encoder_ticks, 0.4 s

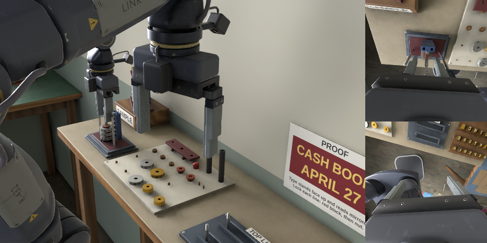R joints -5 -24 1 103 -20 102 3, 232 -306 300, 0 0 -100, 0 -100 0, 110. L joints -5 39 0 76 -22 68 -6, 556 211 88, 0 1 -100, -32 -95 -1, 45. Torso joints 489. Camera -198 -657 567, 72 56 -41, 62 -79 0
1989,1779,2063,3224,1823,3208,2078,110,1996,2488,2048,2913,1798,2825,1984,45,489

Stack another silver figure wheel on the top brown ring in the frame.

1989,1780,2063,3223,1823,3208,2078,110,1922,2462,2061,2861,1810,2927,2034,45,489
